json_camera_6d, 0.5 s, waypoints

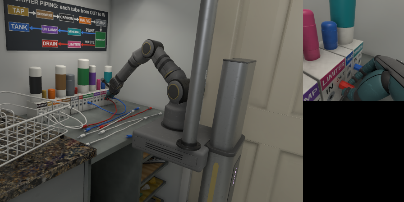R -282 -15 1498, -65 61 44, 42 -20 89, 2, tips 14 30 104, 13 51 105, 5 38 52. Base. Camera 447, 9 -96 -26
{"arm": {"position": [-0.282, -0.015, 1.498], "rotation": [-0.630, -0.766, 0.128, 0.419, -0.196, 0.887], "gripper": 0.002, "thumb": [0.014, 0.030, 0.104], "index": [0.013, 0.051, 0.105], "middle": [0.005, 0.038, 0.052]}, "base": [0.000, 0.000, 0.000]}

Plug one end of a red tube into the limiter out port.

{"arm": {"position": [-0.276, -0.031, 1.483], "rotation": [-0.629, -0.768, 0.118, 0.406, -0.195, 0.893], "gripper": 0.010, "thumb": [0.014, 0.025, 0.103], "index": [0.013, 0.056, 0.105], "middle": [0.005, 0.037, 0.053]}, "base": [0.000, 0.000, 0.000]}
